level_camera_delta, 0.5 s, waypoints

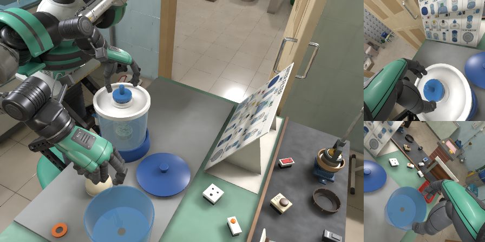R -134 533 400, -1 100 0, 99 1 -17, 66, tips 15 6 124, 24 87 125, 7 87 125, -10 40 66, -22 39 59. L -134 533 732, 0 100 0, -82 0 -58, 64, tips 15 -8 124, 24 -86 125, 6 -86 125, -10 -40 66, -21 -39 60. Base. Camera 800, 6 67 74, 100 -9 0

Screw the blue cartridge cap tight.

R500500500500500500501t499500500i500500500m500500500r500500500l500500500 L500533500500500501501t500500500i500499500m500500500r500500500l500500500 B500500500
